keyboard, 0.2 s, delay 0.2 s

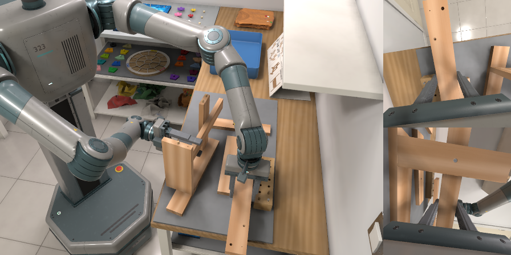R 15 869 769, 91 0 -41, 0 -100 0, 50. L 159 925 608, 0 100 -2, -98 0 21, 59. Base. Camera 1818, -1 71 71, 100 1 0

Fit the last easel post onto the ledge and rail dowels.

R> x10 L> a17 r38 w18 e1 x10
